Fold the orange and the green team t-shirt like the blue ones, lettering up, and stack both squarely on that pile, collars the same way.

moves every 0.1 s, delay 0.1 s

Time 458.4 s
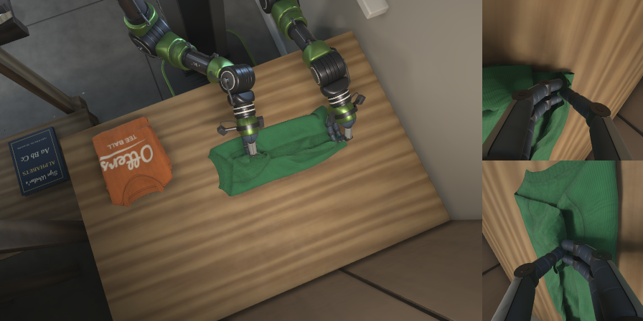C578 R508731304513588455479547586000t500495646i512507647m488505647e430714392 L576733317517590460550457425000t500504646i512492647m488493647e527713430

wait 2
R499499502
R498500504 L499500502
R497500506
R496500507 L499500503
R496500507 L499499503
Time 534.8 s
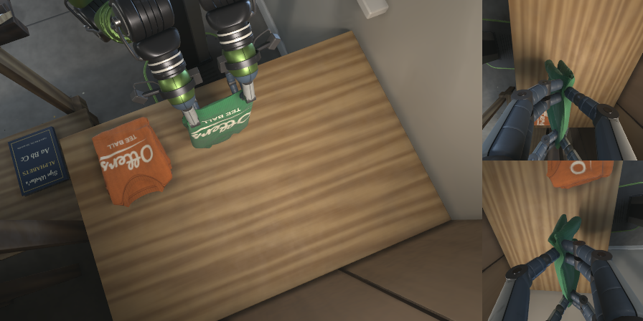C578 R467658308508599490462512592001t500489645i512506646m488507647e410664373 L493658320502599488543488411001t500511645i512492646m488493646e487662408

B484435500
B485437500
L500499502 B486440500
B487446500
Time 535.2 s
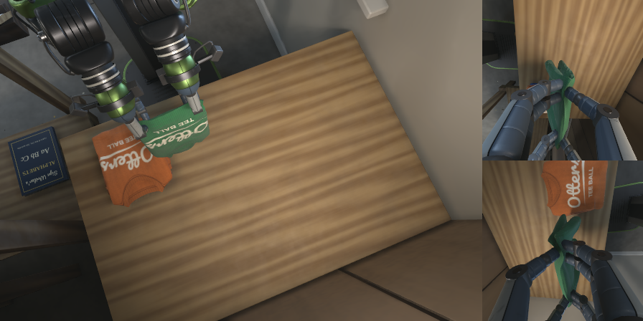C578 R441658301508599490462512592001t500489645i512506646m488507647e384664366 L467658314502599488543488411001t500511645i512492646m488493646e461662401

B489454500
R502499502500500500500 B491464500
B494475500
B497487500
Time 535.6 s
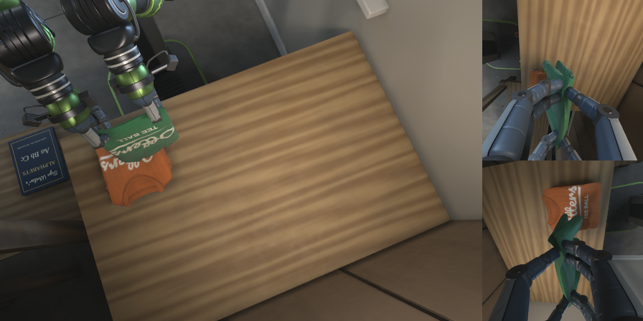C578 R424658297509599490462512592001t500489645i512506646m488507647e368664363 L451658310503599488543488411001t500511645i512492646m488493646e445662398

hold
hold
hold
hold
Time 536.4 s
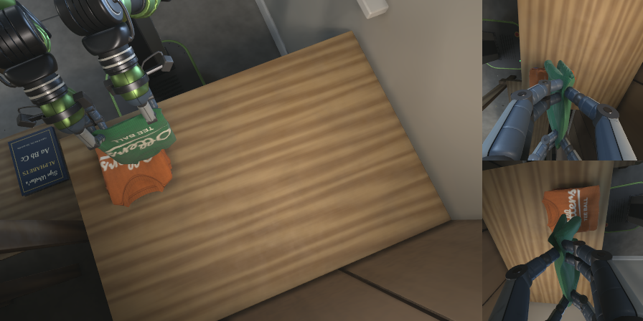C578 R424658297509599490462512592001t500489645i512506646m488507647e367664362 L450658310502599488543488411001t500511645i512492646m488493646e444662397

hold
hold
hold
hold
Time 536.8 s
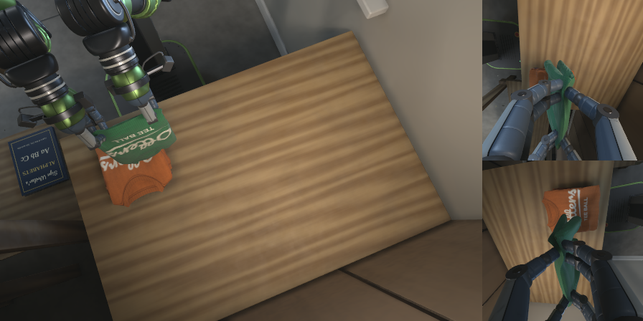C578 R424658297508599490462512592001t500489645i512506646m488507647e367664362 L451658310502599488544488411001t500511645i512492646m488493646e444662397

hold
R497499490 L497499491
R495500480 L494500480
R493500471 L492500472
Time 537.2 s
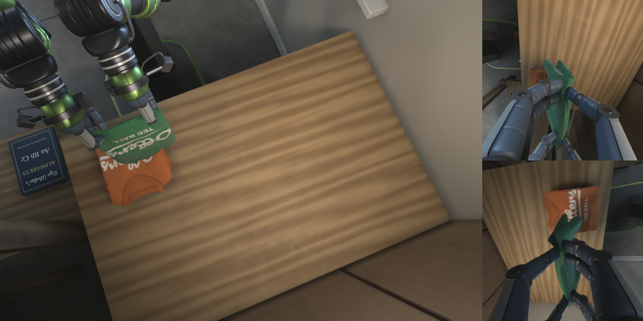C578 R424658295508599490462512592001t500489645i512506646m488507647e368663361 L450658308502599488544488411001t500511645i512492646m488493646e444661396

R492501468 L492501469
R492501469 L492501470
R492501471 L492501472
R493502473 L493502474
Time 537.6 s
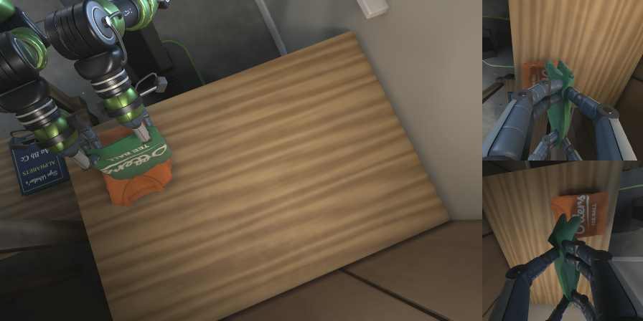C578 R421658285508599491462512592001t500489645i512506646m488507647e368662356 L448659298502599488544489411001t500511645i512492646m488493646e443658389

R494502474 L494502476
R495503476 L495503477
R495503477 L495503478
R496504479 L496503479
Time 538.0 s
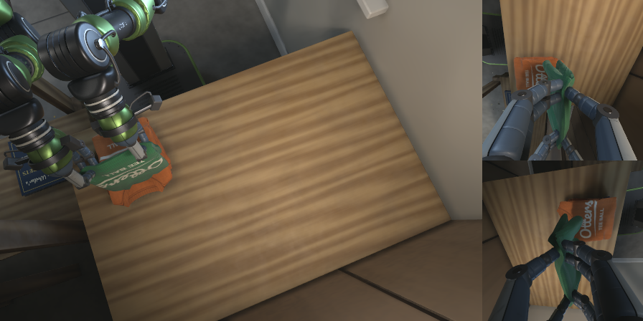C578 R420660276508599491462512592001t500489645i512506646m488507647e369661352 L446660290502599488544489411001t500511645i512492646m488493646e442655383

R496503480 L497503481
R497504483 L498504483
R497504484 L498504485
R498504486 L499505486
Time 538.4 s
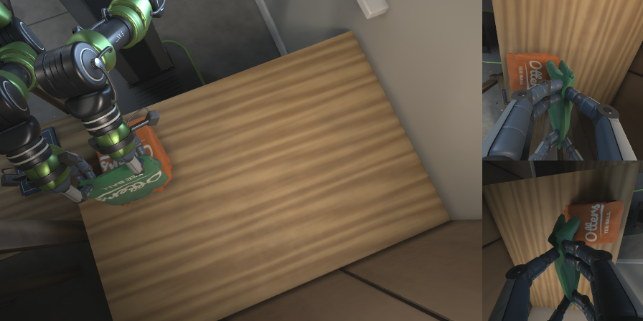C578 R419661270508599491462512592001t500489645i512506646m488507647e369659349 L445661283502599488543488411001t500511645i512492646m488493646e441652380

R499505487 L500505488499499500500
R501505490 L501504490
R502506492500500500500 L502505492
R503506493 L502506493
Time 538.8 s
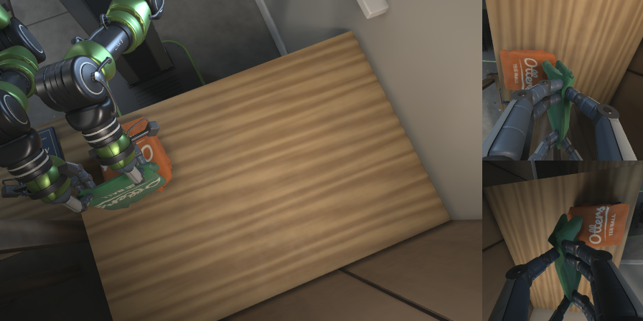C578 R419663266508599490462512592001t500489645i512506646m488507647e369659347 L445663279502599488544488411001t500511645i512492646m488493646e441651378

R503507494 L503508494
R503509495 L503509495
R502511496 L503511496
R502512497 L502512497
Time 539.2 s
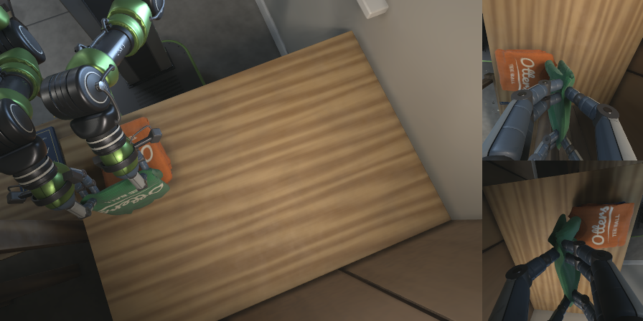C578 R420666263508599491462512592001t500489645i512506646m488507647e369659347 L446666277502599488544488411001t500511645i512492646m488493646e442651377

R501513498 L502513499
R501513500 L501513501
R499513502 L500513503
R499514505499500499500 L499514504499500500500
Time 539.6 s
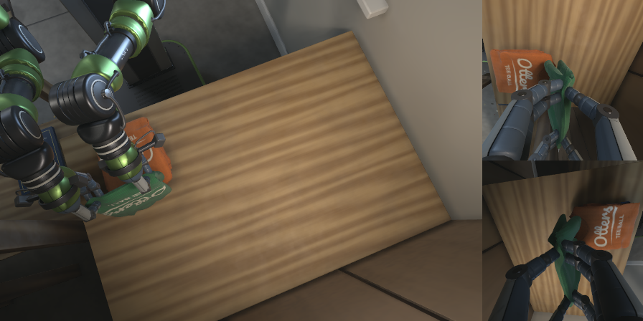C578 R420670263508599491462512592001t500489645i512506646m488507647e368659348 L446670276502599488544488411001t500511645i512492646m488493646e442652378

R498513506 L498514506
R497513507 L497513507498500499500
R497512507498500500500 L497512508
R497512507 L497512508
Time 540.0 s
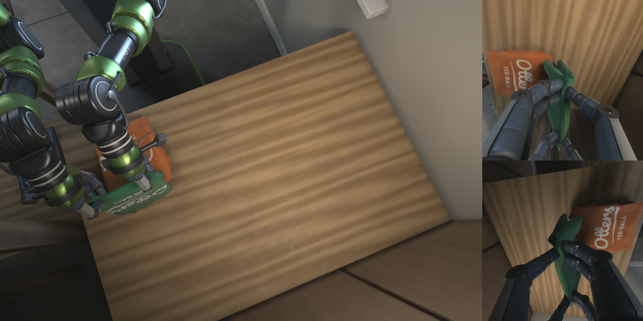C578 R419675264509599490462513591001t500489645i512506646m488507647e366661352 L445675278503599486544487411001t500511645i512492646m488493646e442654382

R497511508498500499500 L497511507498500499500
R497511508498500499500 L497511508
R496511508498500499500 L497511508498500499500
R496510509498500499500 L496510509498500499500
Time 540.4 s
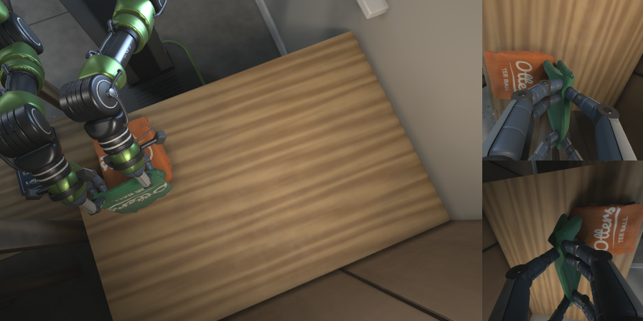C578 R418679266510599488462515591001t500489645i512506646m488507647e364663356 L444679280504599485544485412001t500511645i512492646m488493646e441656385

R496509510498500499500 L496510510498500499500
R495508511498500499500 L495509512497500499500
R494508513497500499500 L495507513497500499500
R493508515497500499500 L494507515497500499500
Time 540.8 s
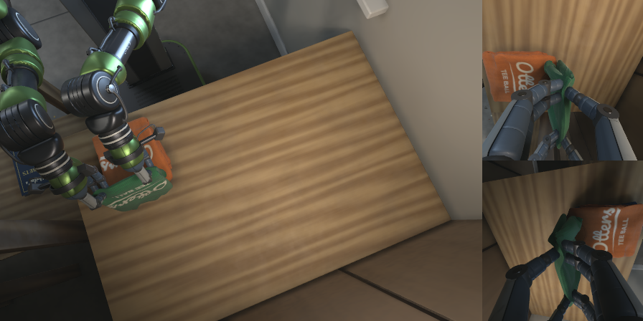C578 R417682269511598485462518591001t500489645i512506646m488507647e361665360 L443682283505598482544482412001t500511645i512492646m488493646e441658390

R493507517497500499500 L493507516497500499500
R492506518497501499500 L492507518497500499500
R492505518497501498500 L492506519
R494504514 L494503514498500499500
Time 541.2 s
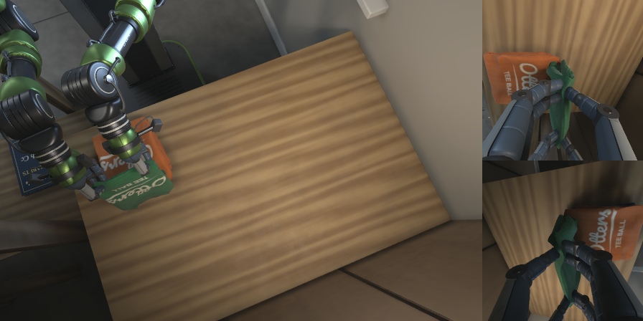C578 R414684274512598482463521590001t500489644i512506646m488507647e357666367 L440684288506598479544479413001t500511645i512492646m488493646e441661396

L497501509
hold
hold
L500500501
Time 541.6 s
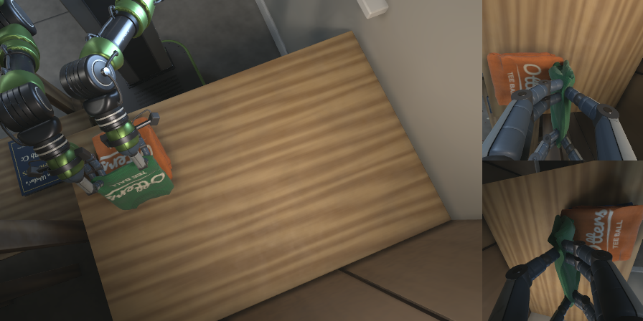C578 R414685276513597481463522590001t500489644i512506646m488507647e355667369 L440685290507597478544477413001t500511645i512492646m488493646e440662398

hold
hold
hold
R499499503 L500499502m500517492
L500499502
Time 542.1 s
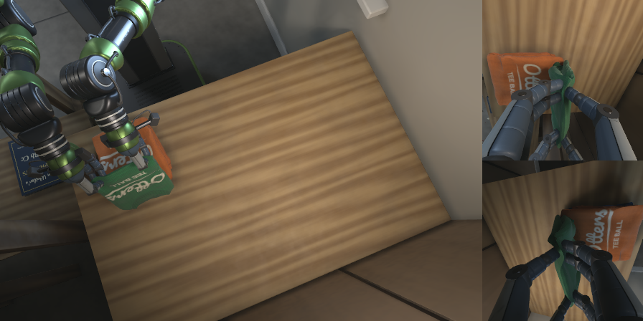C578 R413685276513597481463522590001t500489644i512506646m488507647e355667369 L439685290507597478544478413001t500511645i512492646m488493646e440662398

R500499502
L500499502
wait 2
R497502507499500500500 L497502507499500499500
R494504512497500499500 L494504512498500499500
